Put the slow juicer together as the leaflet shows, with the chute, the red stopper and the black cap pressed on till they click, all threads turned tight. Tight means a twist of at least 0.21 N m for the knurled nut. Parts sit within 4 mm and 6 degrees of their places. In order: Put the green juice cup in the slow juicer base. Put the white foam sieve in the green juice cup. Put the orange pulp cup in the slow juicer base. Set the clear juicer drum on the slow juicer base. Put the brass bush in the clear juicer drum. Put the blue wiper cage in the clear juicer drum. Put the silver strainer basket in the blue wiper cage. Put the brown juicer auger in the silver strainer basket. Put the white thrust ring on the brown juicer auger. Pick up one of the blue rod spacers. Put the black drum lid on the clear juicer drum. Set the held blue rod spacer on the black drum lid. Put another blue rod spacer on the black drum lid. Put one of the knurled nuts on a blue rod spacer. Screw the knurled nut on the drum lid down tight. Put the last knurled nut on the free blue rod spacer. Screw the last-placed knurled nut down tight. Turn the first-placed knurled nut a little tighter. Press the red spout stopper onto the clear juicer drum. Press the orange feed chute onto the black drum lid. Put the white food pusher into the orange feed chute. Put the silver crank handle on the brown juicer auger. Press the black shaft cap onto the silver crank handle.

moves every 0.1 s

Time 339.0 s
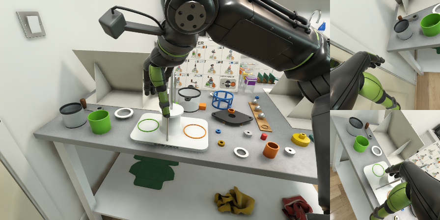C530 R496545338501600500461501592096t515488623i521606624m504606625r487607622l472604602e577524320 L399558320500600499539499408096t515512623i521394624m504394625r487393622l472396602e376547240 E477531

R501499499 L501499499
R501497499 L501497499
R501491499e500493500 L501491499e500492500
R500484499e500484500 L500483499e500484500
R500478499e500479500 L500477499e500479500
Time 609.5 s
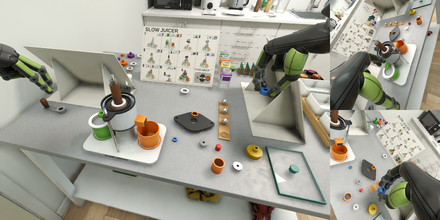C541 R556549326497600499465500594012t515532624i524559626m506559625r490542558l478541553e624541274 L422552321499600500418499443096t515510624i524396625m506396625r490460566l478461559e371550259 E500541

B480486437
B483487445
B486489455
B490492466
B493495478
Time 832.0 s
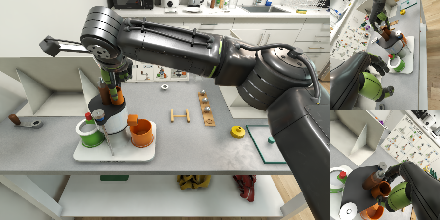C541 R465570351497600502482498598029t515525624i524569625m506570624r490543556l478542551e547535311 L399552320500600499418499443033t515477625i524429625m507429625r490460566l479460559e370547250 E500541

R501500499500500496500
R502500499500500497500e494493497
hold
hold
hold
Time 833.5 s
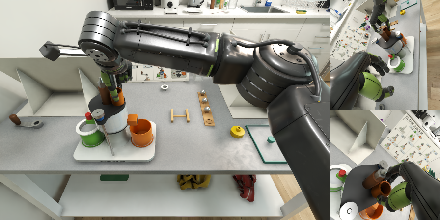C541 R465572351498600502482498598027t515527624i523569625m505569624r490543556l478542551e546533311 L398552320500600499418499443033t515477625i524429625m507429625r490460566l479460559e370547251 E500541

R501512499
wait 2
R501504499
R501497499
R501496499t505539483
hold
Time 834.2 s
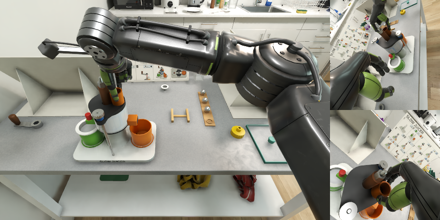C541 R465571351499600500482499598027t515526624i523569625m505569624r490543556l478542551e546532310 L399552320500600499418499443033t515477625i524429625m507429625r490460566l479460559e370547250 E500541

hold
Rt503531489i498485496m500487496
Rt501511498i499495499m500495499
Rt500499500i500501500m500501500
Rt500497500i500503500m500503500
Rt500495499i500504499m500504499
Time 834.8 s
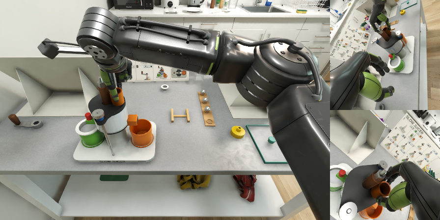C541 R465571351499600501482499598032t515524625i524571626m505571625r490543556l478542551e546532310 L399552320500600499418499443033t515477625i524429625m507429625r490460566l479460559e370547250 E500541

Rt500487500i500512500m500512500r500498503l500499501
Rt500489500i500509500m501510500r500497504l501498505
Rt500494500i500504500m501504500r500498507l500499504
Rm501499500l500499503
Rr500500504l500500502
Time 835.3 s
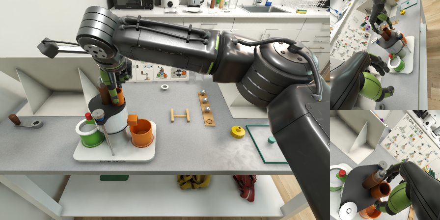C541 R465571351499600501482499598052t515513624i524580625m506581625r490540563l478540556e546532310 L399552320500600499418499443033t515477625i524429625m507429625r490460566l479460559e370547250 E500541

R502497498
R505488498r500500502l501500502e502489497
R511478497500499500500e508482495
R526477492500498500500l500500502
R541480487499498500500
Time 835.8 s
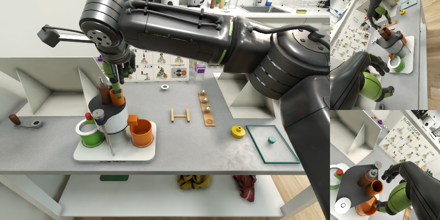C541 R470564349499600501480499598052t515513624i524580625m507580625r490540566l479540558e551527309 L399552320500600499418499443033t515477625i524429625m507429625r490460566l479460559e371547250 E500541

R549481486499498500500
R550481486500497500500l501499501
R550481485500497499500e545494491
R549482485499497499500e544494488
R549482485e543497486
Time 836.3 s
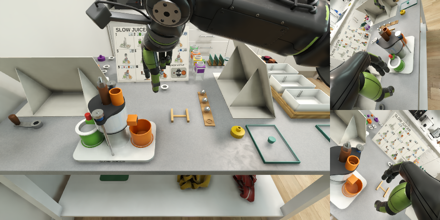C541 R496554342499600501476499597052t515513624i524580625m507580625r490540566l479539560e577524305 L398552320500600499418499443033t515477625i524429625m507429625r490460566l479460559e370547250 E500541

R550483485499498500500e543500484
R551485485500497499500e543503482
R551488485500497499500e542506480
R551492485499497499500e541508477
R551495485499497499500e541510474
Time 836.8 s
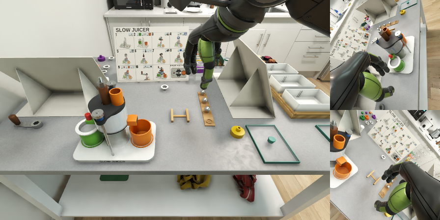C541 R523548335500600500471500596052t515513624i524580625m507580625r490540566l479539560e601526295 L398552320500600499418499443033t515477625i524429625m507429625r490460566l479460559e370547250 E500541

R551498485499497500500
R551501484499497500500
R551503485
R548502486500498499500
R538502488500498499500
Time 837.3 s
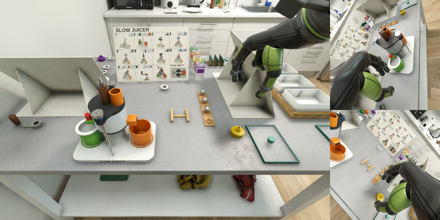C541 R550548327500600500466500594052t515513624i524580625m507580625r490540566l479539560e620535278 L398552320500600499418499443033t515477625i524429625m507429625r490460566l479460559e369547250 E500541

R527501491500498500500
R514500496
hold
hold
R500499499
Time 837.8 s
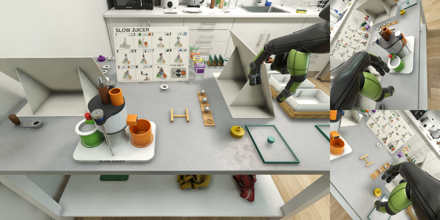C541 R557549325500600500465500594052t515513624i524580625m507580625r490540566l479539560e625538273 L398552320500600499418499443033t515477625i524429625m507429625r490460566l479460559e369547250 E500541

R501499499
B501500505
B502501513
B504501523
B506502531
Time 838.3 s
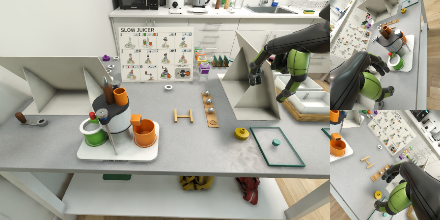C541 R557549325500600500465500594052t515513624i524580625m507580625r490540566l479539560e624538273 L398552320499600499418499443033t515477625i524429625m507429625r490460566l479460559e369547250 E500541

B508502540
B509503548
B510503556
B511504563
B513504568
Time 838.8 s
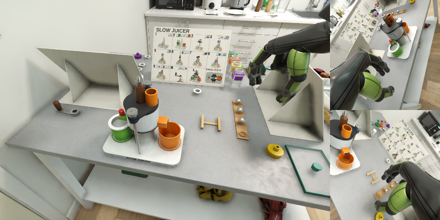C541 R557549325500600500465500594052t515513624i524580625m507580625r490540566l479539560e624538273 L398552320499600499418499443033t515477625i524429625m507429625r490460566l479460559e369547250 E500541

B514505573
B514505576
B514505579
B515505581
B515505582
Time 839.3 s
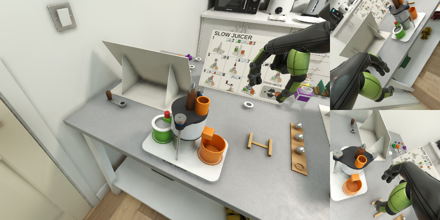C541 R557549325500600500465500594052t515513624i524580625m507580625r490540566l479539560e625538273 L398552320500600499418499443033t515477625i524429625m507429625r490460566l479460559e369547250 E500541

B514505581
B514505579
B514505576
B513505572
B512505567
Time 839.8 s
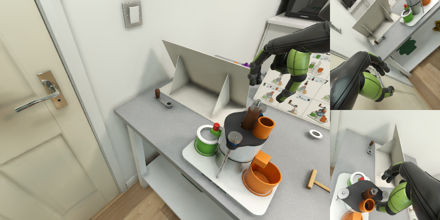C541 R557549325500600500465501594052t515513624i524580625m507580625r490540566l479539560e625538273 L398552320500600499418499443033t515477625i524429625m507429625r490460566l479460559e369547250 E500541

B512504562
B510503555
B509502548
B507502539
B506502531
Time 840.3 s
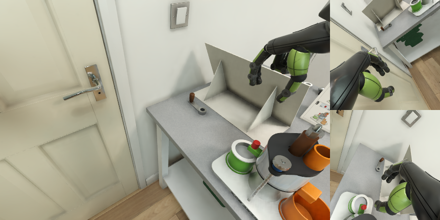C541 R557549325500600500465501594052t515513624i524580625m507580625r490540566l479539560e625538273 L398552320500600499418499443033t515477625i524429625m507429625r490460566l479460559e370547250 E500541

B504502522
B502501513
hold
hold
hold
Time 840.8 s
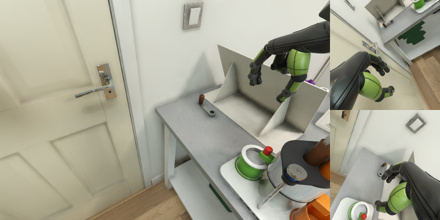C541 R557549325500600500465500594052t515513624i524580625m507580625r490540566l479539560e625538273 L398552320500600499418499443033t515477625i524429625m507429625r490460566l479460559e370547250 E500541

hold
hold
hold
hold
hold
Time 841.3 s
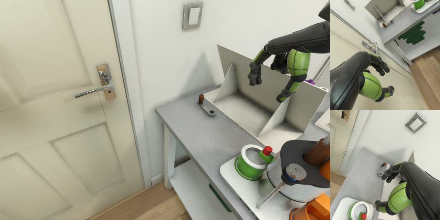C541 R557549325500600500465500594052t515513624i524580625m507580625r490540566l479539560e625538273 L398552320500600499418499443033t515477625i524429625m507429625r490460566l479460559e370547250 E500541

R514498507500504500500t500501500
R528497515500508500500
R540496521500510501500
R546496525500512501500
R549497527500514500500
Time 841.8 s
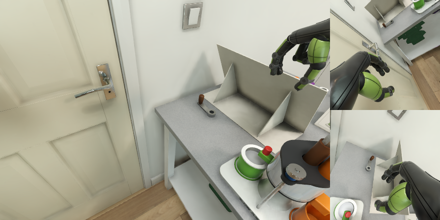C541 R575548336499600499481501598051t515514624i524580625m507580625r490540566l479539560e627540270 L398552320500600499418499443033t515477625i524429625m507429625r490460566l479460559e369547250 E500541

R549499527501514500500
R548503527501513500500
R547506527501513500500e502501496
R547511527501513500500
R547514526501513500500
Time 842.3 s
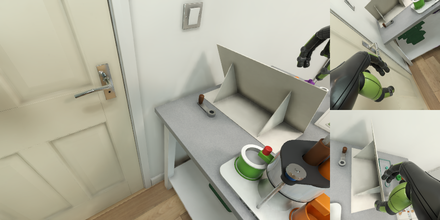C541 R601552351499600499506501600051t515514624i524580625m507580625r490540566l479539560e628542268 L398552320500600499418499443033t515477625i524429625m507429625r490460566l479460559e369547250 E500541

R546518525500513500500
R544520525500513500500
R543521525501513500500
R543521525501513500500
R544521525501512500500
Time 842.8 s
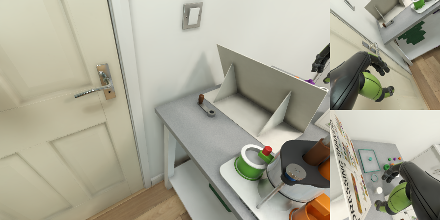C541 R625563365498600499530501595051t515514624i524580625m507580625r490540566l479539560e626545272 L398552320499600499418499443033t515477625i524429625m507429625r490460566l479460559e369547250 E500541

R544521525501512499500
R542523525501512499500
R539526524501512500500
R532535519501510500500e489505516
R523543514501507499500
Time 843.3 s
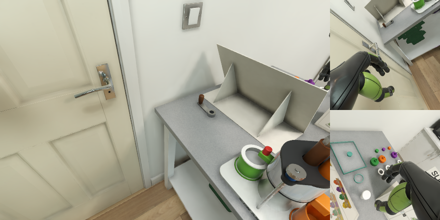C541 R645580376498600499548502588051t515514624i524580625m507580625r490540566l479539560e620547282 L398552320499600499418499443033t515477625i524429625m507429625r490460566l479460559e369547249 E500541

R513549508
R504550503
R500541500
R499529499
R499514499
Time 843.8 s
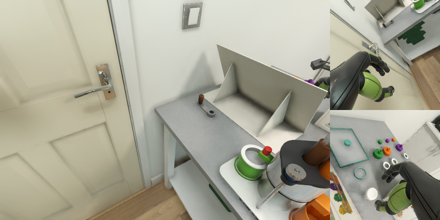C541 R647602378498600500549501587051t515514624i524580625m507580625r490540566l479539560e620556282 L398552320499600499418499443033t515477625i524429625m507429625r490460566l479460559e369547249 E500541

hold
R499499499
hold
R500501499
R499509500
